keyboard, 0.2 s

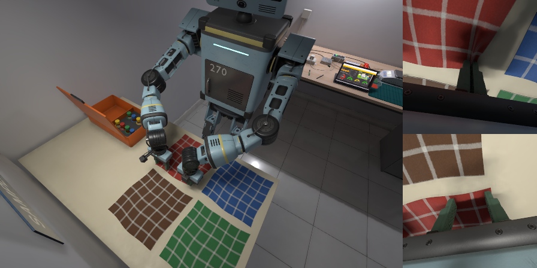R -155 808 509, -1 100 1, -84 -1 54, 53. L -9 817 417, 0 100 0, 84 0 -55, 3. Base. Camera 831, 4 74 67, 100 -6 0

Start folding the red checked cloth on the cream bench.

R> a1 f2 w1 L> z2
